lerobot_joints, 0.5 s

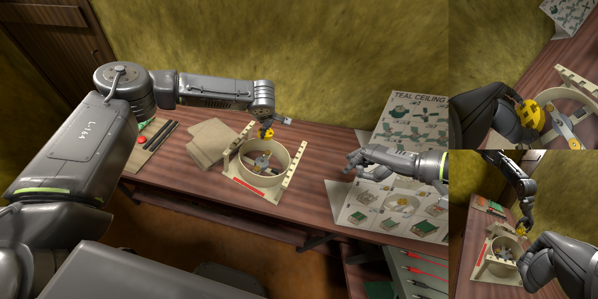R joints -6 123 -9 130 -3 17 110, 416 -229 1082, 9 29 -95, 67 69 27, 0, tips 18 37 68, 14 40 105, 5 37 63, -9 34 55, -19 32 50. L joints 99 18 -102 91 66 -61 65, 580 -24 1027, -1 0 -100, -96 29 1, 32, tips 13 -8 104, 13 -68 105, 6 -37 53, -9 -36 47, -18 -35 43. Torso joints 747. Base. Head 14 49. Camera 129 17 1415, 64 16 -75, 24 -97 0
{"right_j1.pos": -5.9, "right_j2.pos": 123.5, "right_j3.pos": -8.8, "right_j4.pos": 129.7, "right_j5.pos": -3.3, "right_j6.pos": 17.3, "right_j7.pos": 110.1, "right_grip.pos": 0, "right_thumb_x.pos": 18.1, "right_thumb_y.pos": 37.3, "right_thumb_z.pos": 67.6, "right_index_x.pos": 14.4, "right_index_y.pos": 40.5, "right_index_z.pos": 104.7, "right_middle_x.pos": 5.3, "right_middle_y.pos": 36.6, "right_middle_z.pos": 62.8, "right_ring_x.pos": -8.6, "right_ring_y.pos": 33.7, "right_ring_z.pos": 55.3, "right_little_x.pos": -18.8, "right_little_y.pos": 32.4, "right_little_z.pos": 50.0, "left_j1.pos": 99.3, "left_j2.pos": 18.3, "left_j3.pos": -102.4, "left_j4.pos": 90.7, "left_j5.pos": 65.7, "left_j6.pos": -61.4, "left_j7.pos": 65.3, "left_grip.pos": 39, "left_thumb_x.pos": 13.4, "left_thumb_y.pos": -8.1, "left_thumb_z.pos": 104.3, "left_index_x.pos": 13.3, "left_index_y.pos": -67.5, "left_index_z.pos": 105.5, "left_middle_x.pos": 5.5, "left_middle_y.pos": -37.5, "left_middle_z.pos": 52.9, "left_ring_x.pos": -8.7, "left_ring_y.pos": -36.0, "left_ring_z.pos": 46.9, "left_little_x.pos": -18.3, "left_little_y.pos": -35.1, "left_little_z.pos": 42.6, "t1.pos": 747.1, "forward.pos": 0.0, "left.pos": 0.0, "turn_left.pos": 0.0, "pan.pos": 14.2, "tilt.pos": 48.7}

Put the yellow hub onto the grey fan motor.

{"right_j1.pos": -5.3, "right_j2.pos": 123.7, "right_j3.pos": -8.9, "right_j4.pos": 129.7, "right_j5.pos": -3.1, "right_j6.pos": 17.7, "right_j7.pos": 110.4, "right_grip.pos": 0, "right_thumb_x.pos": 18.2, "right_thumb_y.pos": 37.5, "right_thumb_z.pos": 68.5, "right_index_x.pos": 14.3, "right_index_y.pos": 40.5, "right_index_z.pos": 105.0, "right_middle_x.pos": 5.4, "right_middle_y.pos": 36.7, "right_middle_z.pos": 63.2, "right_ring_x.pos": -8.5, "right_ring_y.pos": 33.6, "right_ring_z.pos": 56.0, "right_little_x.pos": -19.1, "right_little_y.pos": 32.5, "right_little_z.pos": 50.6, "left_j1.pos": 90.3, "left_j2.pos": 13.2, "left_j3.pos": -107.7, "left_j4.pos": 84.2, "left_j5.pos": 56.4, "left_j6.pos": -52.8, "left_j7.pos": 67.8, "left_grip.pos": 21, "left_thumb_x.pos": 14.4, "left_thumb_y.pos": -23.3, "left_thumb_z.pos": 102.6, "left_index_x.pos": 14.5, "left_index_y.pos": -51.6, "left_index_z.pos": 103.1, "left_middle_x.pos": 5.6, "left_middle_y.pos": -37.5, "left_middle_z.pos": 52.8, "left_ring_x.pos": -9.0, "left_ring_y.pos": -35.5, "left_ring_z.pos": 46.5, "left_little_x.pos": -17.8, "left_little_y.pos": -34.7, "left_little_z.pos": 42.8, "t1.pos": 744.2, "forward.pos": -0.1, "left.pos": 0.1, "turn_left.pos": 0.0, "pan.pos": 14.2, "tilt.pos": 48.7}
